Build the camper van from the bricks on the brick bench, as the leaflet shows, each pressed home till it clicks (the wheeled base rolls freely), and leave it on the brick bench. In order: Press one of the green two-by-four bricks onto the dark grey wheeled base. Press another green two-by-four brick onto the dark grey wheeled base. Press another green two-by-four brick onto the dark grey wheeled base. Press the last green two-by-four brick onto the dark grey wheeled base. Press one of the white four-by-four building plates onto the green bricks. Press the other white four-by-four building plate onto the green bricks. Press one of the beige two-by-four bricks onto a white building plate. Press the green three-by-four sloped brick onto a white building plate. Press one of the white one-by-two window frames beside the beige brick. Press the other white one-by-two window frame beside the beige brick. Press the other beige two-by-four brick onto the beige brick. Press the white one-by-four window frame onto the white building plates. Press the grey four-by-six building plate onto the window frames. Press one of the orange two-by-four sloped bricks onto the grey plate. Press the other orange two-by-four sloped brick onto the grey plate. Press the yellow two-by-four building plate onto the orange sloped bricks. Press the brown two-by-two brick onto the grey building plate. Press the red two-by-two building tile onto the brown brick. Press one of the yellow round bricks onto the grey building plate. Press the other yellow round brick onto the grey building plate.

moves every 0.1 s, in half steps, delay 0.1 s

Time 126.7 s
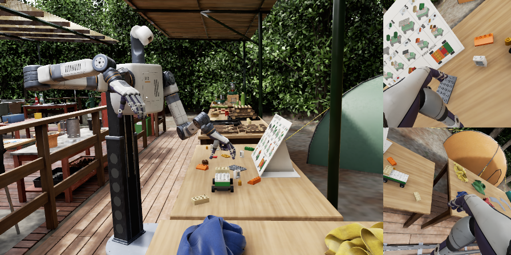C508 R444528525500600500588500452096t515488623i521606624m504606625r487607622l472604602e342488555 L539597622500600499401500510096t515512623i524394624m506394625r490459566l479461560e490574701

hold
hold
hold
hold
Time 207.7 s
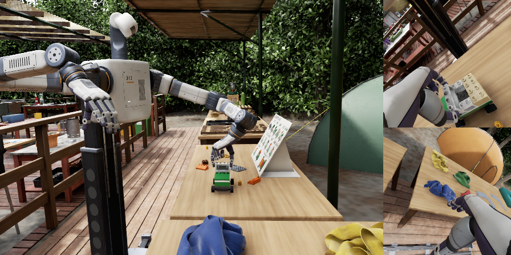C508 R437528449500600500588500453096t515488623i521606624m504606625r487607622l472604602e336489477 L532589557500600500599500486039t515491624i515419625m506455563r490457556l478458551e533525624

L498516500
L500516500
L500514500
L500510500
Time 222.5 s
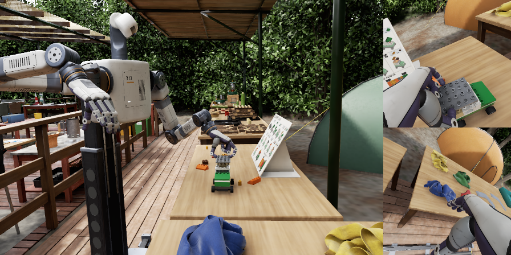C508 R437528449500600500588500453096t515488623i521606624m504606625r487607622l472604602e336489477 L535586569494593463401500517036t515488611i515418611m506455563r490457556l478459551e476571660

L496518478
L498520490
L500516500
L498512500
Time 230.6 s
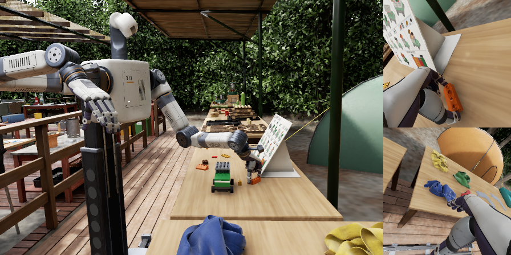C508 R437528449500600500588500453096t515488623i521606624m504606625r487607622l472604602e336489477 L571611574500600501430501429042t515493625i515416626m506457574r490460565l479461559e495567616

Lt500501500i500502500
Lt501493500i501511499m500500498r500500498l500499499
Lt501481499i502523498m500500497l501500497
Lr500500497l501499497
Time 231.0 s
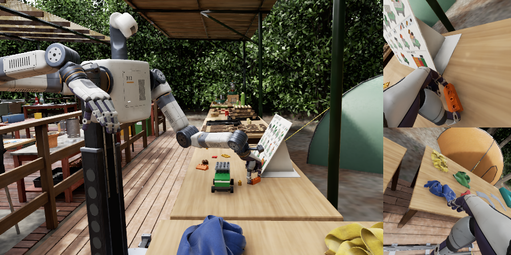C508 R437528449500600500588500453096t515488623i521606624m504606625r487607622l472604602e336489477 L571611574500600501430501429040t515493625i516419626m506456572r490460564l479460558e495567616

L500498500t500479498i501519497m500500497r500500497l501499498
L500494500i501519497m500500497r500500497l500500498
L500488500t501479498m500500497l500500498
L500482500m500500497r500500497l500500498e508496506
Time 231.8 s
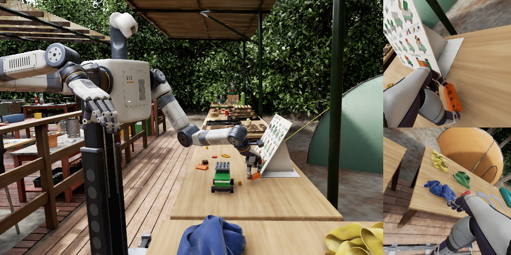C508 R437528449500600500588500453096t515488623i521606624m504606625r487607622l472604602e336488477 L571605574500600501430501429039t515492625i515419626m506456565r490459558l479459553e497566617

L500458500m500499498r499499499l500499499
L500466500
L500478500
Lr500498499l500500499
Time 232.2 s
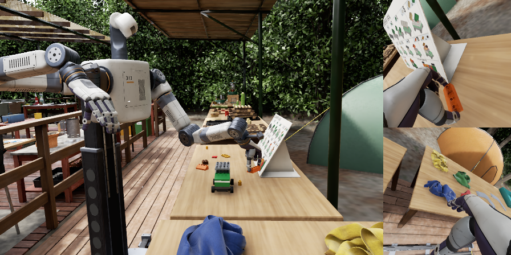C508 R437528449500600500588500453096t515488623i521606624m504606625r487607622l472604602e336488478 L571597574500600501430501429039t515492625i515419626m506455563r490458557l478458551e498565617

hold
hold
L488486498500514500500
L470468496500528500500
L446442493500550500500
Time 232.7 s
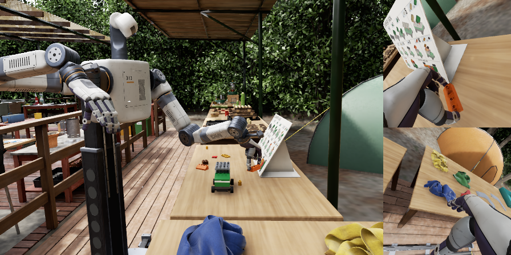C508 R437528449500600500588500453096t515488623i521606624m504606625r487607622l472604602e335488478 L570596573500600501428501431039t515492625i515419626m506455563r490457556l478458551e498565617

L428428491500564500500e489516566
L420432491498572500500e491512572
L420448491500572500500e489508570
L420468489500574502500e485506568
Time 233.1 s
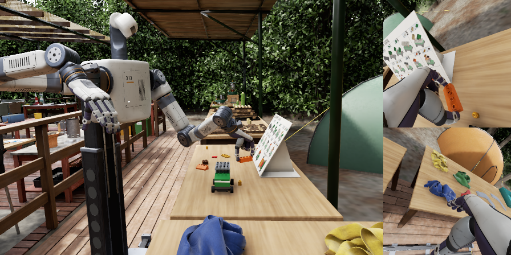C508 R437528449500600500588500453096t515488623i521606624m504606625r487607622l472604602e336489478 L558584572501600500407501462039t515492625i515419626m506455563r490457556l478458551e496568628

L424482489500570502500e485504566
L438494491498558502500
L458496495498540502500
L478498496500520502500
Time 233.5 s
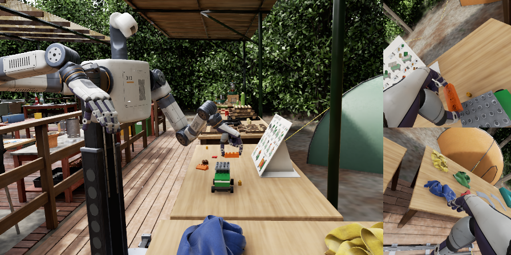C508 R437528449500600500588500453096t515488623i521606624m504606625r487607622l472604602e336488477 L544579570501600500400501507039t515492625i515419626m506455563r490457556l478458551e493569641

hold
L500500498500502500500
L500500500
hold
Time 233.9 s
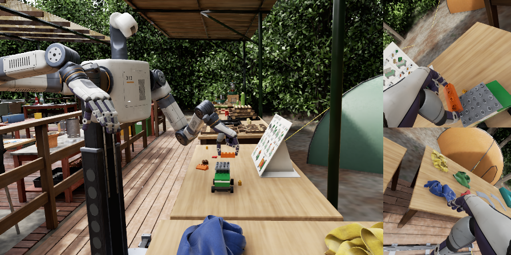C508 R437528449500600500588500453096t515488623i521606624m504606625r487607622l472604602e335488478 L541579569500600500401500516039t515492625i515419626m506455563r490457556l478458551e492569643

hold
L490510500500496500500
L476518500500494500500
L468522498500494500500
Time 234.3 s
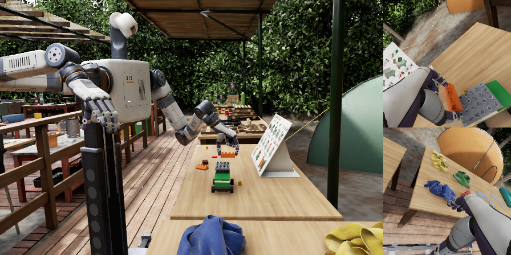C508 R437528449500600500588500453096t515488623i521606624m504606625r487607622l472604602e335488478 L540579569500600500401500516039t515492625i515419626m506455563r490457556l478458551e492570643

L472520500500494500500
L482518500
L490516500
L496514500
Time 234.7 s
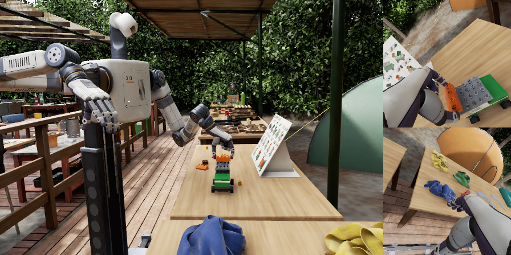C508 R437528449500600500588500453096t515488623i521606624m504606625r487607622l472604602e336488478 L535583569501600500401501512039t515492625i515419626m506455563r490457556l478458551e487572644

L500510500
L500506500
hold
hold
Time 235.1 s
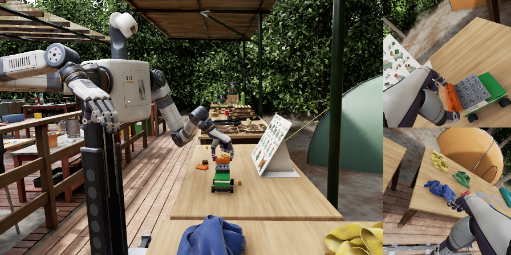C508 R437528449500600500588500453096t515488623i521606624m504606625r487607622l472604602e336488478 L535585569500600500401500512040t515492625i515419626m506455563r490457556l478458551e486572645

L502502500t503475497i502525495
L504502500t504460491i504538489m500500501r500500501l501500501
L506504500t504455488i505543485
L504504500t504453486i505544484m500499500
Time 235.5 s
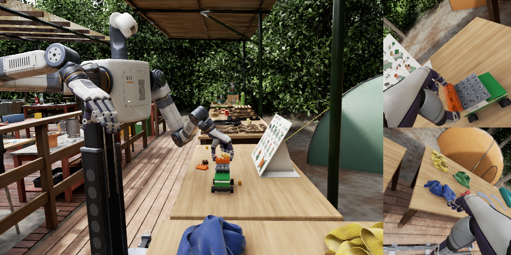C508 R437528449500600500588500453096t515488623i521606624m504606625r487607622l472604602e336488478 L535585569500600500401500512039t515492625i515420626m506455563r490457556l478458551e487572645

L502510500r500500499
L500516500l500500499
L500522500
L500528500
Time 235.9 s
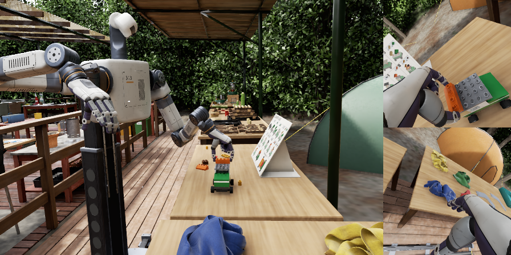C508 R437528449500600500588500453096t515488623i521606624m504606625r487607622l472604602e336488478 L535585569501600500401501512039t516492624i519420626m506454563r490457556l478458551e486572645

L502532500
L502536502
L502532502
hold
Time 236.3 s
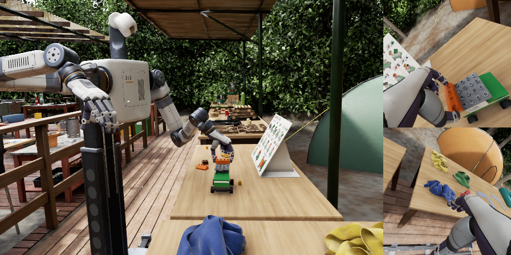C508 R437528449500600500588500453096t515488623i521606624m504606625r487607622l472604602e335488478 L535587569501600499401501512039t516492624i519420625m506454563r490457556l478458551e486572645

hold
hold
L502514504t502464493i501534491
L502502504t500487500i499512499
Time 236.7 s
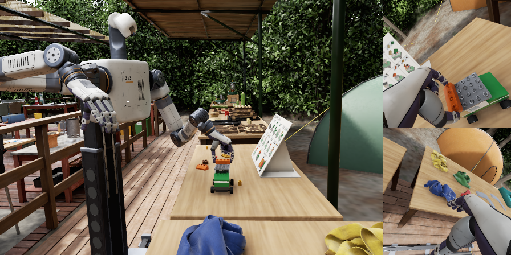C508 R437528449500600500588500453096t515488623i521606624m504606625r487607622l472604602e335488478 L535587569501600499401501512039t516492624i519420625m506454563r490457556l478458551e485572645

L502498502t500501500i500499500
L500496500t500503500i500497500
L496482506t500504499i501495500e510494506
L492466516500504500500t500513499i499483500m500501505r500502504l500502504
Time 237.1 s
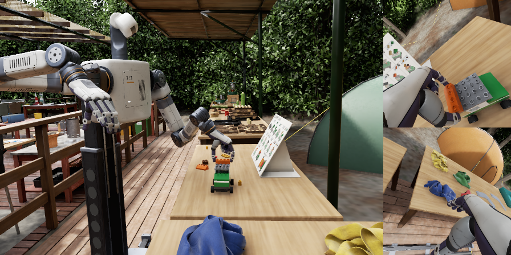C508 R438528449500600500588500453096t515488623i521606624m504606625r487607622l472604602e336489477 L535586569500600500401500512043t515495624i518418625m506454563r490457556l478458551e486572645

L488458532500508500500t500516499i498476498m500502507r500501504l500501503
L485466550500512500500t500510501i497483499m500502507r500502507l501502506
L475486572500516500500t500504500i498495499m500500506r500500504l501501503
L469508594500520500500t500499501m500500504r500500504l500500502
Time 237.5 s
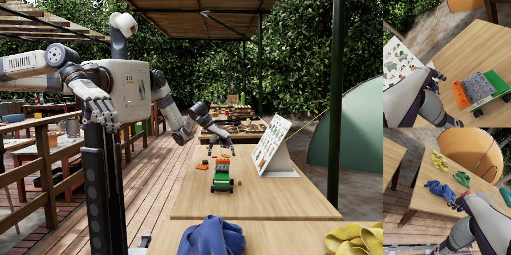C508 R437528448500600500588500453096t515488623i521606624m504606625r487607622l472604602e336489477 L533580575500600500401500516069t515510623i517396624m506456569r490459560l478460554e487570650

L462526611500522500500i499502501m500500503r500500502l500500502
L460534621500524500500r500500502
L460534619500526500500m500500501r500500502
L462532613500526500500r500500502l500500502
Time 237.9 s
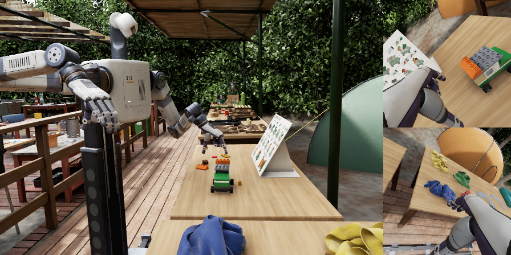C508 R437528449500600500588500453096t515488623i521606624m504606625r487607622l472604602e335489478 L526583595501600500405501530067t515509624i515397625m506457574r490459564l478460558e477563677

L463530603500522500500r500501501e458354641
L465530594500520502500r500501501e464354611
L467528586500520502500e437386577
L467528590500522502500e403416551
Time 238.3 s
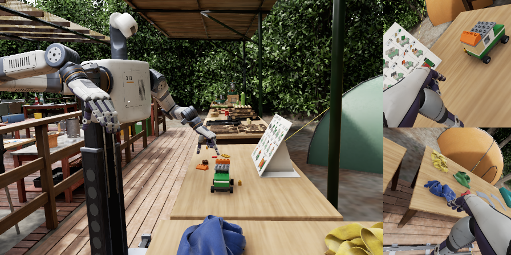C508 R437528449500600500588500453096t515488623i521606624m504606625r487607622l472604602e335489478 L519589615501600500411501545066t515509624i515398625m506456574r490460566l478461559e468537704

L465530594500520500500e386432536
L471524582500516500500e404446521
L481518560500512500500e430466509
L490510532
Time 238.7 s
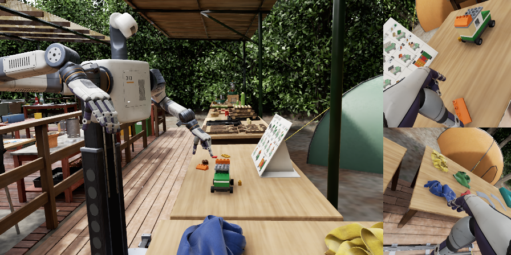C508 R437528449500600500588500453096t515488623i521606624m504606625r487607622l472604602e336489478 L513594631500600499417500556066t515509624i515398625m506456574r490460566l478460559e449522712

L498506512502502500500
hold
L500500500
L498500500500500500500
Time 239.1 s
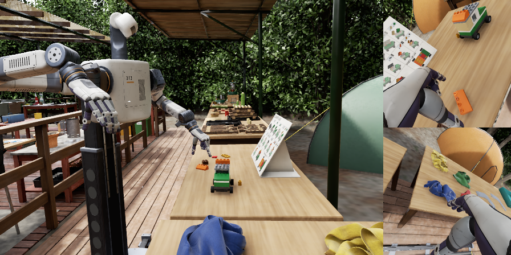C508 R437528449500600500588500453096t515488623i521606624m504606625r487607622l472604602e335489478 L512595635500600500419500559066t515509624i515398625m506456574r490460566l478460559e445520712

hold
L500506500t500495500i500506500
L500516500500502500500e498510496
L500530500500506500500t500495500i500506500e494522492
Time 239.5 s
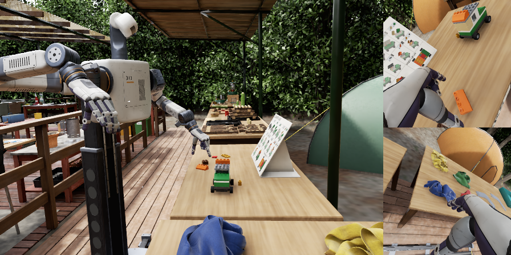C508 R437528449500600500588500453096t515488623i521606624m504606625r487607622l472604602e336489478 L512595635500600500419500559064t515508624i515399625m506456574r490460566l478460559e444520712

L500544498500508500500t500496500i500505500e494532488
L500554498t500496501i500505501e500534488
L502558498t500483501i501518501m500500498r500500498l501500499e504532488
L502552500t500495501i500505501m501500500r500500499l501500500e502528488
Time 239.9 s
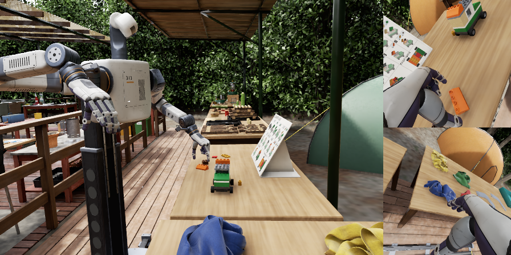C508 R437528449500600500588500453096t515488623i521606624m504606625r487607622l472604602e336488477 L512603635500600500422500562054t516501625i515407625m506456574r490460566l478460559e444525710

L500538500t500486500i501514500m500500498r500500498l501500498e500522490
L500524500t499507499i499490499m500500501r500500501l500500501e498514494
L498512500500502500500i499490499e500506498
Lt500508499i499489499
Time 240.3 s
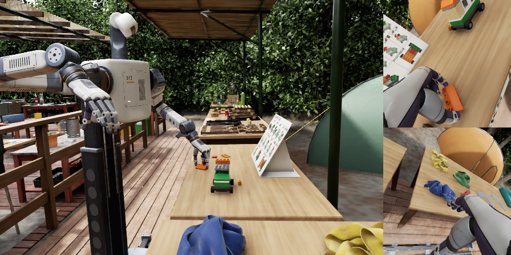C508 R437528449500600500588500453096t515488623i521606624m504606625r487607622l472604602e336488477 L512611635500600500422500562041t515492625i516416626m506456573r490460565l479460558e444530709

Lt500504499i500496499
Lt500501500i500501500
Lt500496500i500504500
Lt500495500i500506500
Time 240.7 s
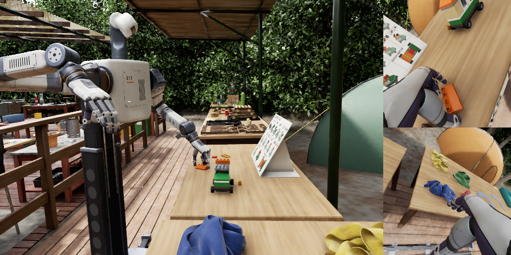C508 R437528449500600500588500453096t515488623i521606624m504606625r487607622l472604602e336489478 L512611635500600500422500563052t515499624i515407625m506456574r490460566l479460560e444530709

hold
Lt500496500i500505500
Lt500496500i500506500
Lt500496500i500506500
Lt500496500i500505500
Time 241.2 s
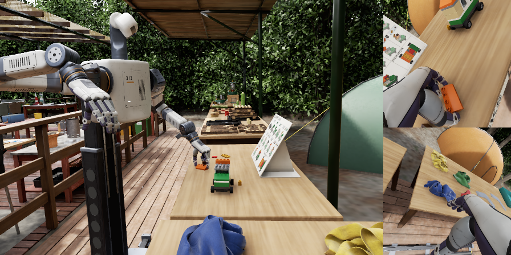C508 R437528449500600500588500453096t515488623i521606624m504606625r487607622l472604602e336489478 L512611635500600500422500563042t515493624i515415625m506456574r490460566l479460560e444530709

Lt500497500
Lt501489500i501511500m500500498r500500498l500500498
Lt501481498i502518498m500500497r500500497
Lt501479498i502520498m500500497l501500497
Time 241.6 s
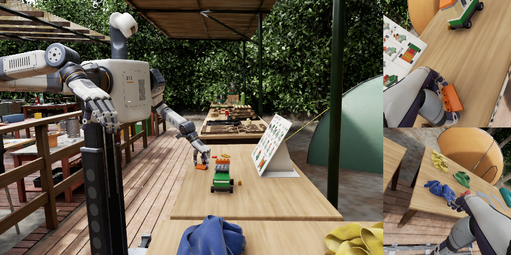C508 R437528449500600500588500453096t515488623i521606624m504606625r487607622l472604602e336489477 L512611635500600500422500563040t515492624i515418625m506456573r490460565l479460559e444530709

L500498500t501478498i502521497m500500497r500500497
L500492500m500500497r500500497l501499498
L500484500m500500497l500500498
L500478500m500500497r500500497l500500498
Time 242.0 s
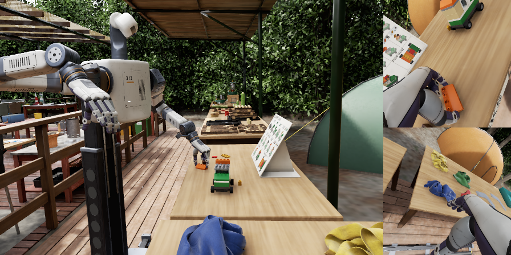C508 R437528449500600500588500453096t515488623i521606624m504606625r487607622l472604602e336489477 L512610635500600500422500563039t514491625i515418625m506456569r490460562l479460556e444530709

L500466500
L500456500m500500497r500500497l500499498
L500450500
L500454500m500500497r500499498l500499498e492482506
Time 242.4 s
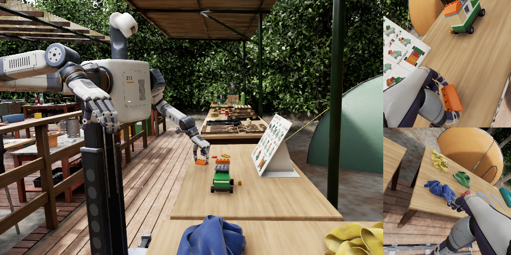C508 R437528449500600500588500453096t515488623i521606624m504606625r487607622l472604602e336489478 L512603635500600500422500563039t514491625i515418625m506456566r490460559l479460554e444526710

L500462500e486492502
L500472500e484500498
Lt502479498m500499499r499499499l500499498
L500494500
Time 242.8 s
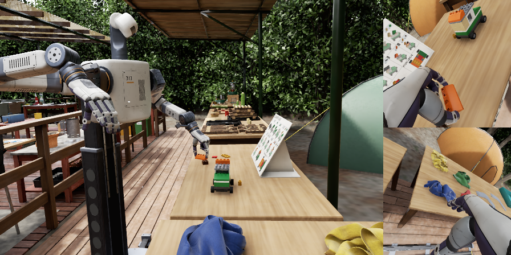C508 R437528449500600500588500453096t515488623i521606624m504606625r487607622l472604602e336489477 L512597635500600500422500563039t514491625i515418625m506456563r491459557l478459552e442524711

L500500500
Lr500498499
hold
L504496492500498500500
L510488474500494500500e492550478
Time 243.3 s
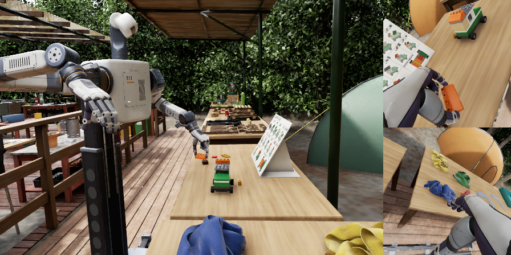C508 R437528449500600500588500453096t515488623i521606624m504606625r487607622l472604602e336489477 L512596635500600500422500563039t515491625i515418625m506455563r490457556l478458551e442524711

L519478444500486500500e497592458
L529466412500480500500e527624436
L536456389500476500500
L540452379500474500500
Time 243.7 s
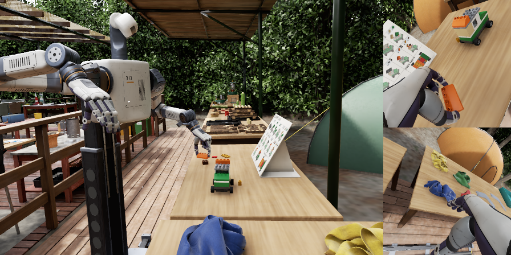C508 R437527449500600500588500453096t515488623i521606624m504606625r487607622l472604602e336489477 L515593626500600500417500556039t515491625i515418625m506455563r490457556l478458550e443538704

L540450379500472500500
L542448375500472500500
L544448369500472500500
L546452363500470500500
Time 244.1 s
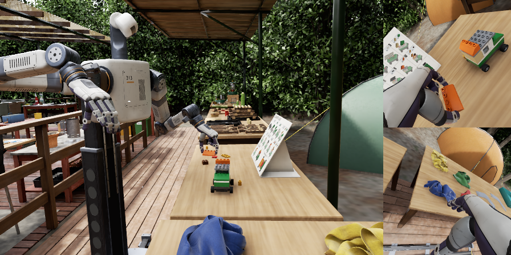C508 R437528449500600500588500453096t515488623i521606624m504606625r487607622l472604602e336488477 L523584603500600500409500540039t515491625i515418625m506455563r490457556l478458550e462563682

L544458365500472500500
L538474379500474500500
L533488400500478500500
L521502432500484500500
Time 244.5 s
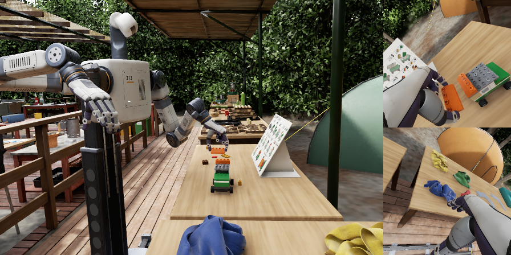C508 R437528448500600500588500453096t515488623i521606624m504606625r487607622l472604602e336488477 L531576578500600500403500523039t515491625i515418625m506455563r490457556l478458550e480574647

L513508460
hold
hold
hold
